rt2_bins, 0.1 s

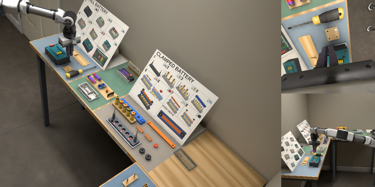R 836 -89 94, 0 -1 -100, -100 3 0, 8. Base. Camera 144 -1223 1111, 56 46 -69, 74 -65 17

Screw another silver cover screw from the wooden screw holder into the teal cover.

0 130 139 128 127 128 166 255 128 128 128
